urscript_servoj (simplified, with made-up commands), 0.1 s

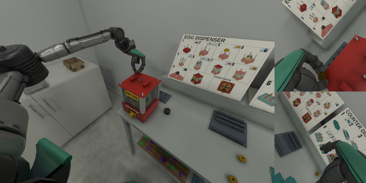R joints 130 94 -102 104 96 -74 -4, 458 -440 1087, -1 1 -100, 96 26 -1, 96, tips 15 -12 123, 24 106 124, 6 106 126, -10 41 66, -22 39 60. L joints 108 57 -96 85 98 -60 -4, 602 263 1026, -4 2 -100, -85 52 5, 18, tips 16 -28 124, 23 -60 125, 6 -62 124, -10 -40 58, -21 -40 53. Torso joints 246. Base. Head 25 34. Camera 132 38 1308, 68 35 -65, 42 -91 -5
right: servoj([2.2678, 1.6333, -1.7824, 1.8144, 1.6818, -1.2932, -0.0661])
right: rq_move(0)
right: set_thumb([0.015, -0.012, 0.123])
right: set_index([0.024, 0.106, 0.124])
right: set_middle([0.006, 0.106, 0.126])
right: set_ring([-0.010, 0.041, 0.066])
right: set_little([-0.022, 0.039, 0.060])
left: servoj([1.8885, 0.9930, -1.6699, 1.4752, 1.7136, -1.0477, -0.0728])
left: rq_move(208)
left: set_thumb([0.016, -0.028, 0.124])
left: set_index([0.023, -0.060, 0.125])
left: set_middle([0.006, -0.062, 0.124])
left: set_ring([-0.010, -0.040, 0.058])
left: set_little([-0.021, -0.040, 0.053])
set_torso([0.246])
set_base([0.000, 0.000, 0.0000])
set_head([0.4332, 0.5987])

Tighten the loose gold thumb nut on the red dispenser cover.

right: servoj([2.2658, 1.6281, -1.7849, 1.8084, 1.6825, -1.2904, -0.0675])
right: rq_move(1)
right: set_ring([-0.010, 0.041, 0.065])
right: set_little([-0.021, 0.039, 0.060])
left: servoj([1.7930, 0.8939, -1.5556, 1.2145, 2.0109, -1.2107, -0.7231])
left: rq_move(247)
left: set_thumb([0.015, -0.043, 0.120])
left: set_index([0.022, -0.056, 0.124])
left: set_middle([0.006, -0.057, 0.122])
left: set_ring([-0.010, -0.041, 0.057])
left: set_little([-0.021, -0.041, 0.052])
set_base([0.000, 0.000, -0.0001])
set_head([0.4313, 0.5992])
